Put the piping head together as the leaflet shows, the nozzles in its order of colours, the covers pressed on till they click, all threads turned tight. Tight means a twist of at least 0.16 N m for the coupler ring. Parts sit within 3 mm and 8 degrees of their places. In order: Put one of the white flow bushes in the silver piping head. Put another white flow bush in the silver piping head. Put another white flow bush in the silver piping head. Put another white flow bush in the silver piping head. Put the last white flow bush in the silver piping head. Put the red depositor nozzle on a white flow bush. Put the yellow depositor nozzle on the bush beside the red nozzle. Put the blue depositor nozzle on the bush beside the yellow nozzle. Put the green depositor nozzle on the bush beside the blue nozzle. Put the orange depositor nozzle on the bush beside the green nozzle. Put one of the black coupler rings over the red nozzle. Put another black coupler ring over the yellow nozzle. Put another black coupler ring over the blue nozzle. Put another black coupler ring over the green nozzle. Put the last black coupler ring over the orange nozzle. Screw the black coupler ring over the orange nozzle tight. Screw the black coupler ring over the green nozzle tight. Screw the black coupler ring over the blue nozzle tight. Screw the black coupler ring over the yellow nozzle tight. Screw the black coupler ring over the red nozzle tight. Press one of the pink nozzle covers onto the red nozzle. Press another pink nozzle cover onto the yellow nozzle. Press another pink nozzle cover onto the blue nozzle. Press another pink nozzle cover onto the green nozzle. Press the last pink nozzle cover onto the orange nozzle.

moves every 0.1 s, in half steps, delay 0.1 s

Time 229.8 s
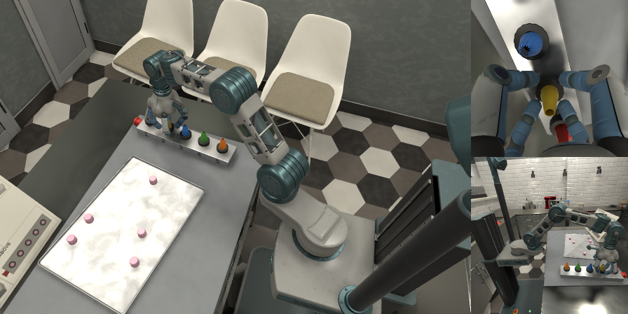C553 R452729462500600500400500494043t500469658i530500657m500530657r471500658e507646418

R501500502500548500500t500506500i495500500m500495500r501500500
R500500500500578500500t500506500i495500500m500499500
R502500499500602500500t500503500i501500500
R500500500500612500500t500502498i495500497m500494497r508500497
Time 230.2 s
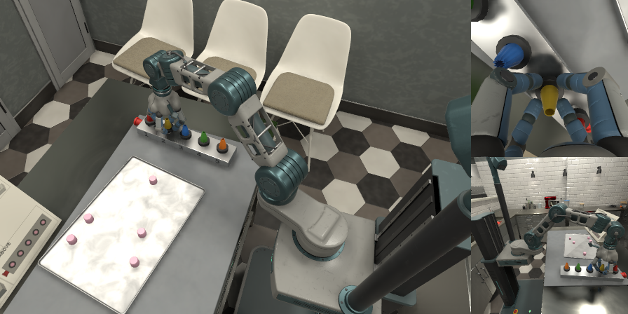C553 R452729462500600500408500539035t500474658i527500658m500528658r472500658e506646417

R498502501500616500500t500503497i492500496m500490496r510500496
R500502500500616500500i492500497r509500497
R500500500500616500500r507500498
R500500500500616500500t500503499
